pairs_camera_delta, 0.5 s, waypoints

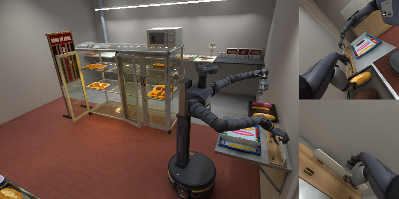R 927 303 1296, 28 91 31, 89 -12 -44, 24, tips 15 27 125, 24 66 125, 7 67 126, -10 40 66, -22 39 59. L 1059 -67 1748, -6 98 20, 44 -15 88, 68, tips 15 -5 124, 24 -88 126, 6 -88 125, -10 -40 66, -21 -39 60. Base. Camera 959, -5 -91 -42

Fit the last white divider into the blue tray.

R: position x=+16 y=+3 z=-6 rotation rx=+0.5 ry=+5.7 rz=+2.3 thumb thumb_x=+0 thumb_y=+0 thumb_z=+0 index index_x=+0 index_y=+0 index_z=+0 middle middle_x=+0 middle_y=+0 middle_z=+0 ring ring_x=+0 ring_y=+0 ring_z=+0 little little_x=+0 little_y=+0 little_z=+0 | L: position x=+0 y=+0 z=+0 thumb thumb_x=+0 thumb_y=+0 thumb_z=+0 index index_x=+0 index_y=+1 index_z=+0 middle middle_x=+0 middle_y=+1 middle_z=+0 ring ring_x=+0 ring_y=+1 ring_z=+0 little little_x=-1 little_y=+0 little_z=+0 | base forward=+0 left=+0 turn_left=+0.0
